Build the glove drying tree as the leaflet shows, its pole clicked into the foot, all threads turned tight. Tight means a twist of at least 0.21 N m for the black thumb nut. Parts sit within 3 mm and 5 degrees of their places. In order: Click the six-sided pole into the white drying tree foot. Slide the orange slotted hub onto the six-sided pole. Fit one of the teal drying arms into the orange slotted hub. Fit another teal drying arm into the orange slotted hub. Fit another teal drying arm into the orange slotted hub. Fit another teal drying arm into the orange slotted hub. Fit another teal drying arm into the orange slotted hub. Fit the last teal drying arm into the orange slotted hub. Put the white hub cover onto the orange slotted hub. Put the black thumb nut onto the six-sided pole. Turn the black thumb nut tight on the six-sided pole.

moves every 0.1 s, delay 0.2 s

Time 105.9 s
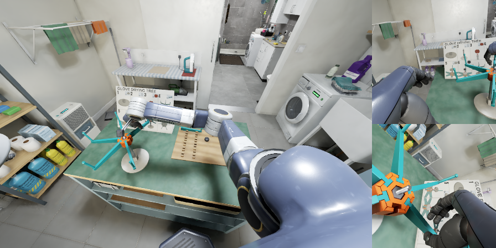C544 R437613367512594531412495548021t515529624i523564626m506565626r490540564l478540558e532578338 L365588289543580542528532410096t515512623i521394624m504394625r487393622l472396602e412537274

R543474522499520501500e519487504
R550480526499524501500e521488503
R552487527499525501500e522494501
R552495527499525502500e520498500
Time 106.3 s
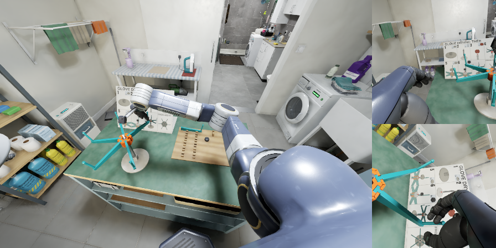C544 R450601374517595527424495565021t515529624i523564626m506565626r490540566l479539559e538573339 L365588289543580542528532410096t515512623i521394624m504394625r487393622l472396602e412537274

R551503527499524502500e521503498
R547516524499522501500e519510496
R542529521499520501500e516515495
R537541519500518501500e514520493
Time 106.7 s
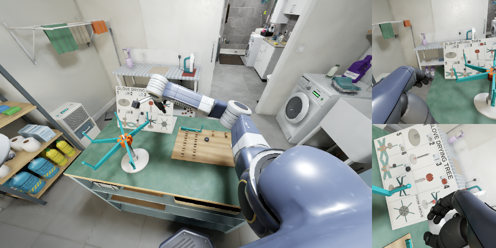C544 R472599386522596518453494588021t515529624i523564626m506565626r490540566l479539560e548573339 L365588289543580542528532410096t515512623i521394624m504394625r487393622l472396602e412537274

R534547517500516500500
R532550516500515500500
R532550516501515501500
R533549516501515501500e505520491
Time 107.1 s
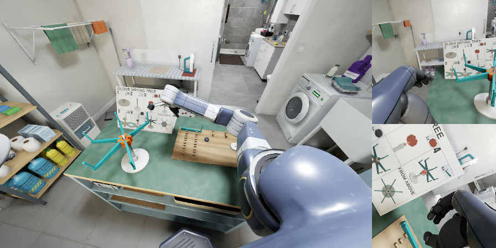C544 R489616395525596510480495598021t515529624i523564626m506565626r490540566l479539560e555581336 L365588289543580542528532410096t515512623i521394624m504394625r487393622l472396602e412537274

R533549516500515501500e502517492
R530547514501514501500e498516493
R525543511501512501500
R515531507501507501500
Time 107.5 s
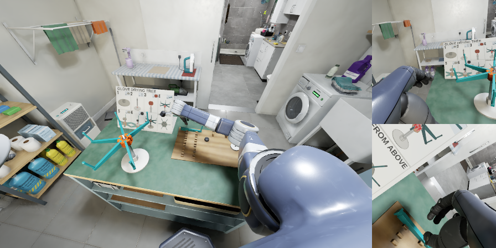C544 R503638402525597504503495600021t515529624i523564626m506565626r490540566l479539560e557591332 L365588289543580542528532410096t515512623i521394624m504394625r487393622l472396602e412537274

R506518503500503500500
R502507500
hold
hold
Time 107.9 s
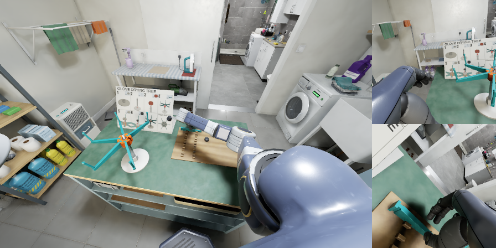C544 R511652406525597501515495599021t515529624i523564626m506565626r490540566l479539560e556596329 L365588289543580542528532410096t515512623i521394624m504394625r487393622l472396602e412537274

hold
hold
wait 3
R500502499
R500505499
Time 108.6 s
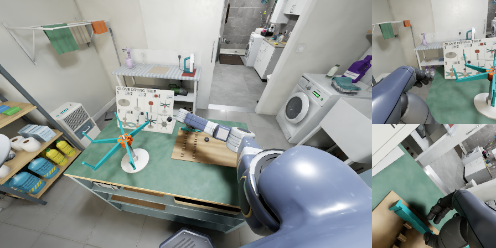C544 R511653406525597501515495599021t515529624i523564626m506565626r490540566l479539560e556596329 L365588289543580542528532410096t515512623i521394624m504394625r487393622l472396602e412537274

R500509498
R500512499
R500510499
R500506499
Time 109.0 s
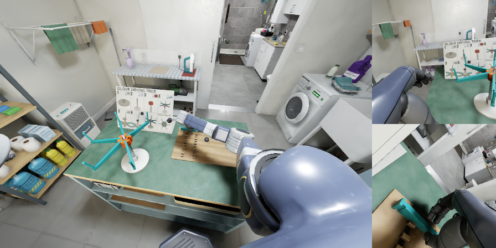C544 R510656406525597501515495599021t515529624i523564626m506565626r490540566l479539560e555597329 L365588289543580542528532410096t515512623i521394624m504394625r487393622l472396602e412537274

hold
hold
hold
Rt500505500i501494500m500494500
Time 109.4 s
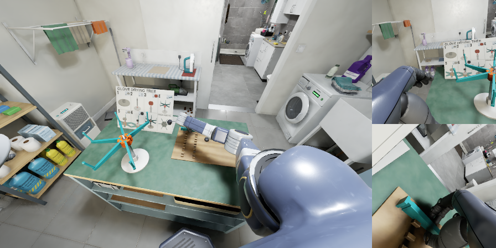C544 R510659406525597501515495599021t515529624i523564626m506565626r490540566l479539560e554598328 L365588289543580542528532410096t515512623i521394624m504394625r487393622l472396602e412537274

hold
Ri500494500m500494500
Rt500504500i500493499m500494499
Rt500504500i500494499m500494499
Rt500502500i500494500m500494500
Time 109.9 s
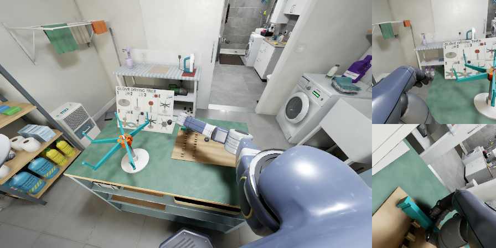C544 R510659406525597501515495599010t515533624i524558626m506559626r490540566l479539560e554598328 L365588289543580542528532410096t515512623i521394624m504394625r487393622l472396602e412537274

Rt500505498i499497499m500498499r500500499
Rt501515495i498493497m499494496r500500497l500500498
Rt503524490i497489494m499490493
Rt503525490m499489494r500500497l501500497
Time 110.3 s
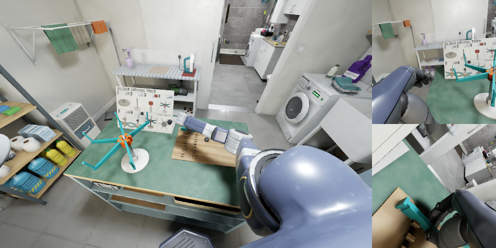C544 R510659406525597502515495599007t515534624i524555626m507556626r490540566l479539560e554598328 L365588289543580542528532410096t515512623i521394624m504394625r487393622l472396602e412537274

R501497499i497487495m499488494r500500497
R501492499l501501497
R499484498r500500497
R497476496l500500498e503490505
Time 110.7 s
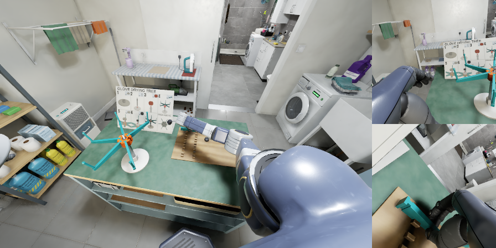C544 R510658406525597501515495599004t515536624i524555625m506556625r491540562l479539556e554598328 L365588289543580542528532410096t515512623i521394624m504394625r487393622l472396602e412537274

R491466490r499500497l500500498e503487507
R484457483500499500500e500487507
R478451478500498500500e496485508
R475448475500498500500r500501498l500501498e492482510
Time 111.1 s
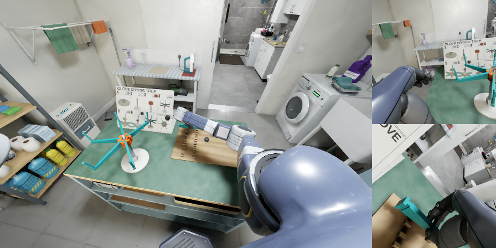C544 R507646403525597502515494599004t515536624i525555626m506555625r490540559l479540554e556594330 L365588289543580542528532410096t515512623i521394624m504394625r487393622l472396602e412537274

R473447473499498500500e487480512
R473447473499498500500e483479512
R473447473499498499500e481478511
R473447473500498499500r500502499l500501499e476476511
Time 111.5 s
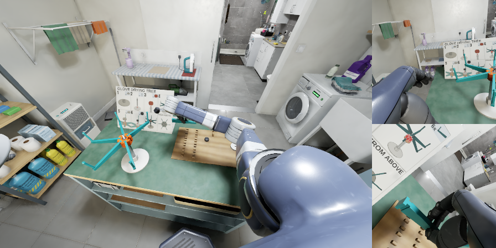C544 R496624392524597503512494599004t515536624i525555626m506555625r490541557l479541552e554587334 L365588289543580542528532410096t515512623i521394624m504394625r487393622l472396602e412537274

R471452472500498500500e473477509
R468461469499497500500e469479507
R464474464499497499500e465484504
R459487460500497499500e461491500
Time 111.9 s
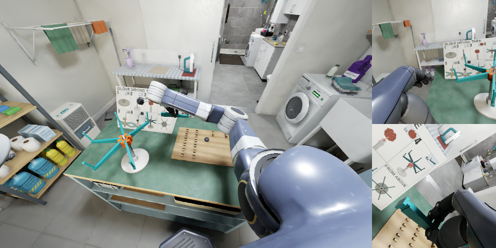C544 R484602381525597504508494599004t515536624i525555626m506555625r490543556l478542551e545578338 L365588289543580542528532410096t515512623i521394624m504394625r487393622l472396602e412537274

R456497457500496500500e461488498
R455504456499496500500e462481497
R458509457499497500500e461483494
R461513461500497500500e464492491
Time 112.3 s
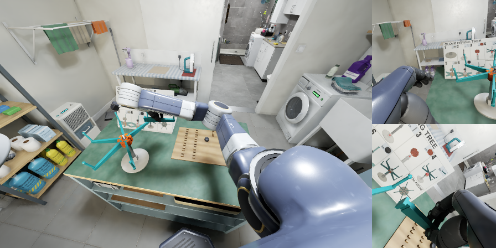C544 R466598363525597505503494600004t515536624i525555625m506555625r490543556l478542551e530572339 L365588289543580542528532410096t515512623i521394624m504394625r487393622l472396602e412537274

R470514470500497500500e470493491
R483513482e484491495
R494508492e493492498
R500503498
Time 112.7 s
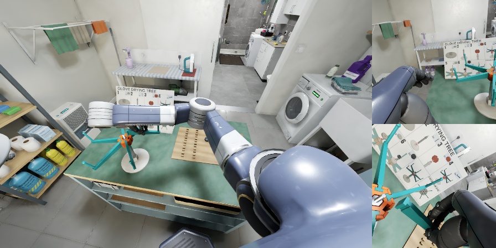C544 R450604349526596506498494600004t515536624i525555625m506555625r490543556l478542551e515566336 L365588290543580542528532410096t515512623i521394624m504394625r487393622l472396602e413537274

hold
hold
hold
Ri496487494m499489495
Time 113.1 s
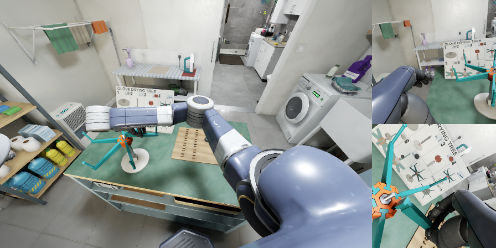C544 R449605347526597506499495600004t515536624i525555626m506555625r490543556l478542551e513564335 L365588289543580542528532410096t515512623i521394624m504394625r487393622l472396602e412537274

hold
R503500500
hold
hold
hold
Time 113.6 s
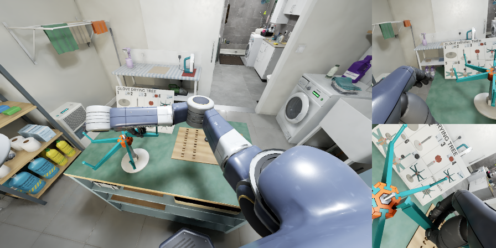C544 R449605348526597506498495600004t515536624i523555625m505555625r490543556l478542551e513564335 L365588289543580542528532410096t515512623i521394624m504394625r487393622l472396602e412537274

R501503500500499501500
R500506501499497502500e505498502
R501508501e504494502
R502507500e502496501
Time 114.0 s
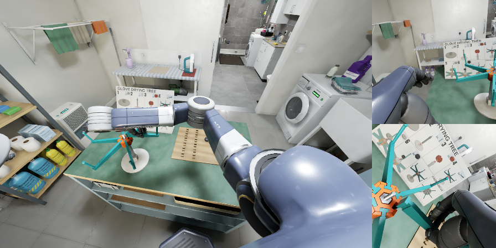C544 R449607348525597506497495600004t515536624i523555625m505555625r490543556l478542551e514565335 L365588290543580542528532410096t515512623i521394624m504394625r487393622l472396602e412537274

R501506499
R501504499
hold
hold
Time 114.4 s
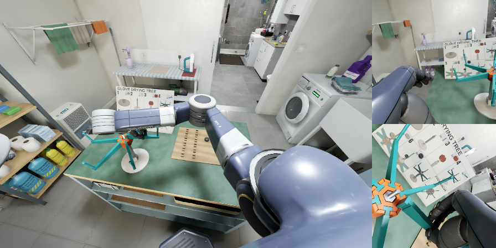C544 R449610348524597505496496600004t515536624i523555625m505555625r490543556l478542551e515563336 L365588289543580542528532410096t515512623i521394624m504394625r487393622l472396602e412537274

hold
R501502499
R501504499501500499500
R501507499
R501510499500500498500
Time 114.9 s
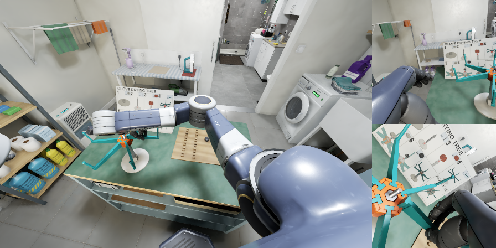C544 R449611348524597505496495600004t515536624i523555625m505555625r490543556l478542551e515564336 L365588289543580542528532410096t515512623i521394624m504394625r487393622l472396602e412537274

R500510500500500498500
R500508500500500498500
R501505499
hold
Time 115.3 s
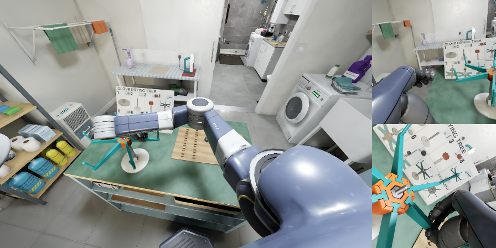C544 R449615348527596506496495600004t515536624i523555625m505555625r490543556l478542551e513566335 L365588289543580542528532410096t515512623i521394624m504394625r487393622l472396602e412537274

hold
hold
Rt501513496i499493498m500495498
Rt499500500i500499500m500499500
Rt500498500i500501500m500501500
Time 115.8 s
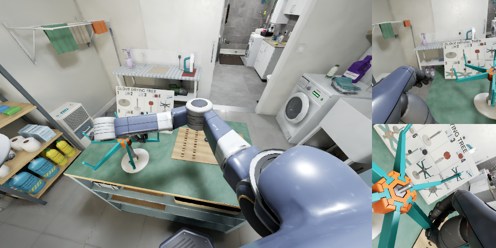C544 R449616348528596506496495600004t515536624i523555625m505555625r490543556l478542551e513567335 L365588289543580542528532410096t515512623i521394624m504394625r487393622l472396602e412537274

Rt500497500i500503500m500503500
Rt500497499i500504499m500504499
Rt500493500i500509500m500509500r500499502l500499501
Rt501486500i500515500m500516500r500497503l501498505
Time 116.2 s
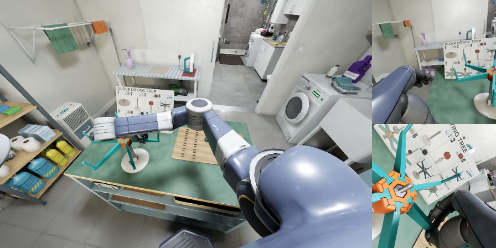C544 R449616348528596506496495600010t514532624i523557626m505557626r490543556l478542551e513567335 L365588289543580542528532410096t515512623i521394624m504394625r487393622l472396602e412537274

Rt501479500i500519500m500522500r500498506l500499504
R502499500t501476500i500523500m500521500r500499504l501498504
Rt500483500i500519500m501518500r500500503l500499504
Rt500491500m501510500r500500502l501499504
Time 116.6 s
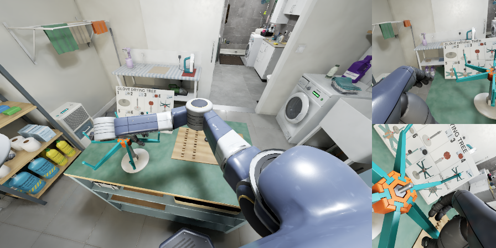C544 R449616348528596506496495600045t515516624i523575625m505577625r490540560l478540555e513567335 L365588289543580542528532410096t515512623i521394624m504394625r487393622l472396602e412537274

Rr500500502l500500503
Rr500500502
Rr500500502l500500501
R501499499r500500502
hold
R501496499
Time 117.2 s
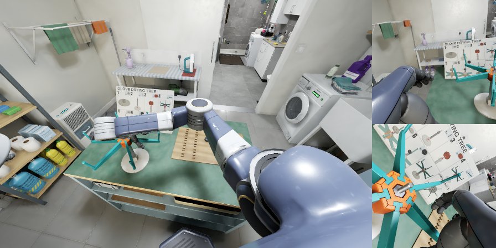C544 R449616348528596506496495600072t515503624i523590626m506590625r490540565l479539559e513567335 L365588289543580542528532410096t515512623i521394624m504394625r487393622l472396602e412537274

R501491499
R506483500500501501500e502485502
R514474502500503501500e510471506
R527470505500506502500e521460507
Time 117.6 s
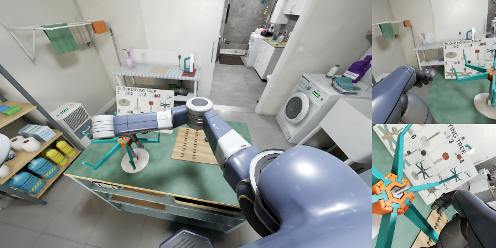C544 R449613348528596506496495600072t515503624i523590626m506590625r490540566l479539559e513566335 L365589289543580542528532410096t515512623i521394624m504394625r487393622l472396602e412537274

R541470506500509503500e532452506
R553475508499512503500e543449503
R560485510499513503500e550463501
R563493510499514503500e554484501
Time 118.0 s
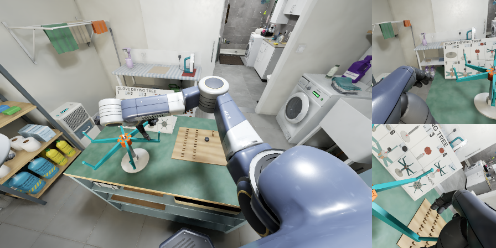C544 R462601350525597503507495600072t515503624i523590626m506590625r490540566l479539559e522549338 L365588289543580542528532410096t515512623i521394624m504394625r487393622l472396602e413537274

R564498510500515504500e556495499
R564499511500515504500e558504496
R564499510500515503500e558516494
R564500510501515503500e557522490
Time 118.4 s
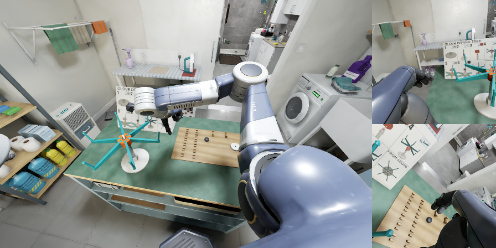C544 R489599355519598498528496596072t515503624i523590626m506590625r490540566l479539559e546539338 L365588290543580542528532410096t515512623i521394624m504394625r487393622l472396602e412537274

R563502510501514503500i501500500e556517483
R560510509501514503500e551510478
R555521508501513503500e542502476
R551531507502512502500e533493476
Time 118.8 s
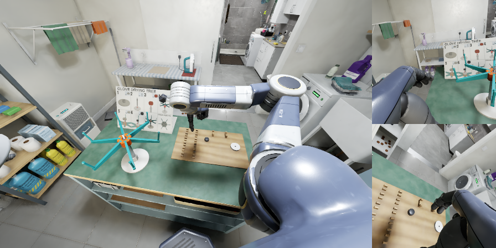C544 R517599360513599495549498587072t515503624i524590626m506590625r490540566l479539559e572546332 L365588290543580542528532410096t515512623i521394624m504394625r487393622l472396602e412537274

R549537507502511502500e529500477
R547540507502511502500e526513480
R547541506501511503500e526520479
R548541506502511503500e524527478
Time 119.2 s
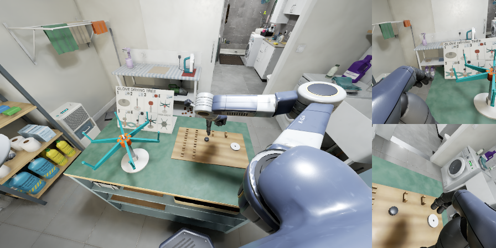C544 R539614363508600496564498577072t515503624i524590626m506590625r490540566l479539559e589546322 L365588290543580542528532410096t515512623i521394624m504394625r487393622l472396602e412537274

R548541506502511502500e520529479
R547541506502511502500e516525481
R546540507503511502500
R544539506503510501500
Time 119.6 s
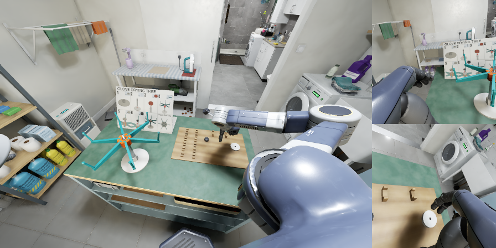C544 R559633367503600496576500565072t515503624i524590626m506590625r490540566l479539559e600557312 L365588290543580542528532410096t515512623i521394624m504394625r487393622l472396602e412537274

R540538505502509501500e506522487
R530532503502507501500e502517493
R516522501e499513498
R505512500501502500500e498509501
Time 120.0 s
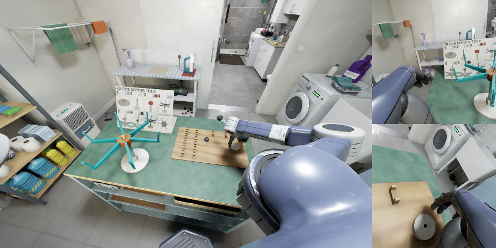C544 R578650370500600499585500553072t515503624i524590626m506590625r490540566l479539559e604567304 L365588290543580542528532410096t515512623i521394624m504394625r487393622l472396602e412537274

R501504500e498502503
Re499500502
hold
hold
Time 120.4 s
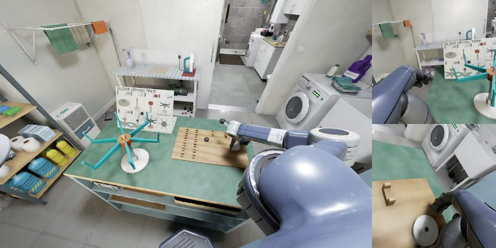C544 R581655370500600500586500551072t515503624i524590626m506590625r490540566l479539559e604570303 L365588290543580542528532410096t515512623i521394624m504394625r487393622l472396602e412537274

hold
R499499499
R498499498
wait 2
R500499499
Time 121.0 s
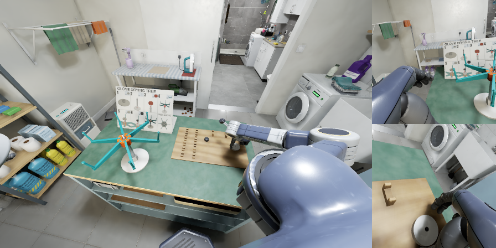C544 R580655370500600500586500551072t515503624i524590626m506590625r490540566l479539559e604570303 L365588290543580542528532410096t515512623i521394624m504394625r487393622l472396602e412537274

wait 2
R500503499
R500508498
R499510498
R499509499
R500505499
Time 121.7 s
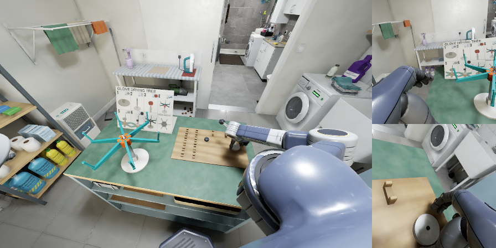C544 R580657370500600500586500551072t515503624i524590626m506590625r490540566l479539559e604571303 L365588290543580542528532410096t515512623i521394624m504394625r487393622l472396602e412537274

hold
hold
R500500499t500505500i500497500m500496500
Rt500513500i500489500m500488500
Ri500489500m500488500
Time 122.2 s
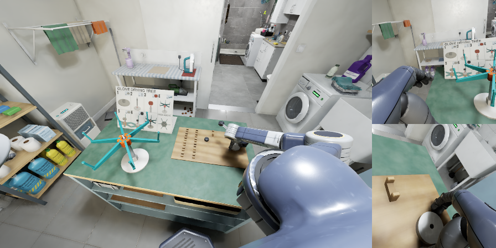C544 R580660370500600500586500551072t515503624i524590626m506590625r490540566l479539559e604573303 L365588290543580542528532410096t515512623i521394624m504394625r487393622l472396602e412537274

Rt500512500i500489500m500488500
Rt500501500i499500500m500500499
Rt500508499i499499499m500498499r500500499l500500498
Rt501515498i499496499m500495498r500500497l501500497
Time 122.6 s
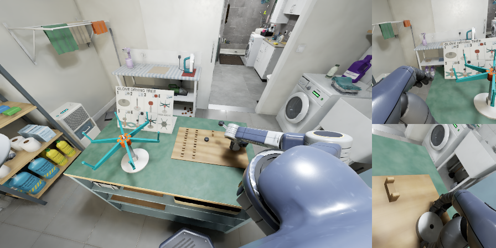C544 R580660370500600500586500551052t515513625i524580626m506580626r490540566l479539559e604573304 L365588290543580542528532410096t515512623i521394624m504394625r487393622l472396602e412537274

Rt501517498i499493499m500493499
R501499499t501517497i499491499m500489498r500500497l501501497
R501495499i499490499r500500497
R499489499l500500498
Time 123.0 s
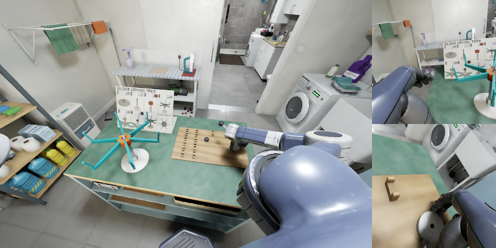C544 R580660370500600500586500551051t515515624i524581625m506581625r491540563l479539557e604573304 L365588290543580542528532410096t515512623i521394624m504394625r487393622l472396602e412537274

R496480498500499500500r500500497l500500498e501487502
R490473497500497500500
R477466496500493500500t500518498r500501497l500501498
R464462494500489500500e497482508
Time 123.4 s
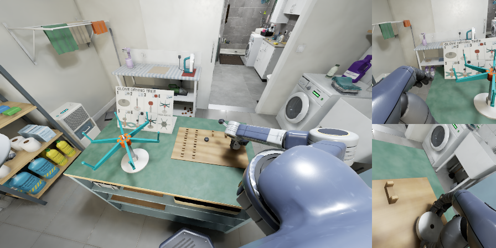C544 R579654370500600500585500552051t515514624i524580625m506580625r491540560l479540554e604571303 L365588290543580542528532410096t515512623i521394624m504394625r487393622l472396602e412537274

R455459493500487500500e494478513
R452458492500487500500i500492499r499501499l500501499e491478517
R452458492500486500500e488480518 Le500501500
R452458492500486500500e485480519
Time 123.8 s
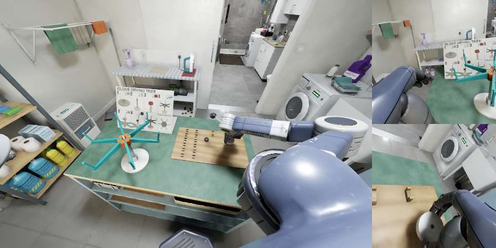C544 R562637368500600501576500565050t515514624i524579625m507580625r491541557l479540552e604562306 L365588290543580542528532410096t515512623i521394624m504394625r487393622l472396602e412537274

R452459492499486500500t501518497r500501499l500501499e483481520
R452459492499486500500e480481521
R452458492500486500500e477481521
R452458492500486500500e477480520
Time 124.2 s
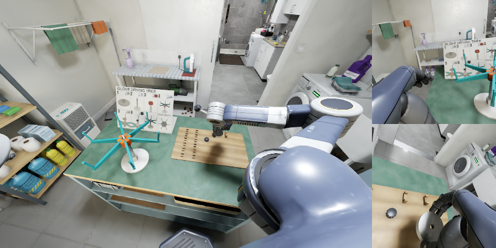C544 R541619364500600500560500580050t515514624i524579625m507580625r490542557l478542551e598552314 L365588290543580542528532410096t515512623i521394624m504394625r487393622l472396602e412537274

R451459491500486500500e473490522
R451460492500486501500e472502523
R449468492499485501500e467507525
R446478491499484500500e460507526
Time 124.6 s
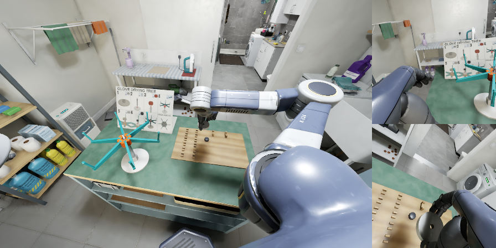C544 R520601361501600501542499591050t515514624i524579625m507580625r490542556l478542551e587545323 L365588290543580542528532410096t515512623i521394624m504394625r487393622l472396602e412537274

R442489491500483500500e456499523
R439497490501483500500e454493519
R438499490501482500500e452493515
R438499489500482501500e452498512
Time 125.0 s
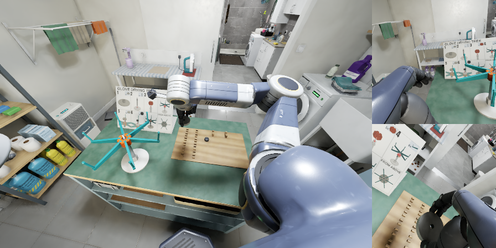C544 R495593358501600500518500598050t515514624i524579625m507580625r490542556l478542551e571547333 L365588290543580542528532410096t515512623i521394624m504394625r487393622l472396602e412537274

R438499490500482501500e453503510
R438500490500482501500e452502506
R438500490500482501500
R438499490501481501500
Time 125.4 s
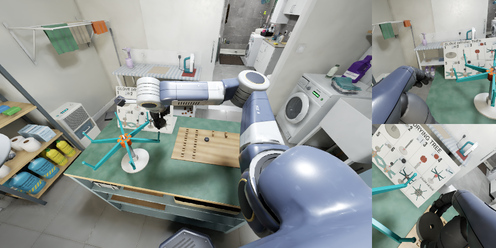C544 R467593353501600500490500600050t515514624i524579625m507580625r490542556l478542551e550545339 L365588290543580542528532410096t515512623i521394624m504394625r487393622l472396602e412537274

R439500490501481501500
R441502491500483501500
R451508492500486501500
R464515494501489501500
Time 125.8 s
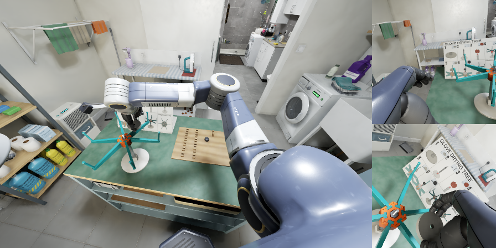C544 R439593349501600500463500593050t515514624i524579625m507580625r490542556l478542551e529547339 L365588290543580542528532410096t515512623i521394624m504394625r487393622l472396602e412537274

R481518498501494501500
R495516500500498501500
R502509500t502518497r500501499
hold
